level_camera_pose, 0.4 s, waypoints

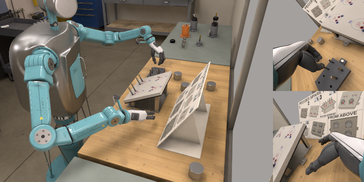R 9 703 903, 15 53 83, 97 6 -21, 96, tips 15 -12 123, 21 106 124, 4 106 125. L 125 641 1366, 3 100 -2, -80 3 60, 17, tips 15 -31 124, 21 -63 126, 4 -63 126. Base. Camera 1620, -1 53 85, 100 3 0
R502676476515553583597506479096t500500500i500500500m500500500 L531660591503600498420503560017t500500500i500500500m500500500 B500500500

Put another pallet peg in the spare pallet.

L534666595500600500420500560018m500501500
